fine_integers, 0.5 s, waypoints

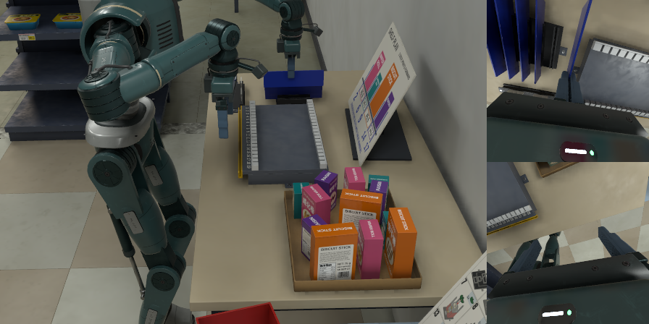R 314 -328 1112, 0 0 -100, 0 -100 0, 110. L 456 260 981, 0 1 -100, 8 -100 -1, 2. Base. Camera 477 -1659 1797, -8 86 -51, 100 8 -3
31400,-32810,111151,31409,5,1,11000,45605,25969,98126,-31308,-1331,20,196,0,0,0

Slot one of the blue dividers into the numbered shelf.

31458,-32852,111174,31418,2,5,11000,45142,6701,98410,-31318,-1330,34,0,-18,-29,1
